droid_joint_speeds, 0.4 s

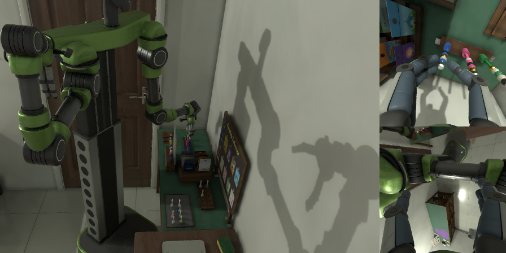R joints 58 78 109 4 108 -3, 188 -404 1703, -23 36 -90, 56 -71 -43, 126, tips 0 -75 146, 12 74 147, -12 74 147. L joints 79 0 84 -27 -70 -112, 131 608 891, 15 -10 -98, -76 63 -18, 17, tips 0 17 145, 12 -16 146, -12 -17 146. Torso joints 832. Base. Camera 1021 -940 2165, -42 71 -56, 83 55 9

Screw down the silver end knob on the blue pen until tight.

[0.00, 0.00, 0.00, 0.00, 0.00, 0.00, 0.00, 0.000, 0.000, 0.000, 0.000, 0.000, 0.000, 0.000, 0.000, 0.000, 0.02, 0.06, -0.06, 0.18, -0.89, 1.87, 0.87, 0.000, 0.000, 0.000, 0.000, 0.000, 0.000, 0.000, 0.000, 0.000, 0.000, 0.000, 0.000, 0.000]
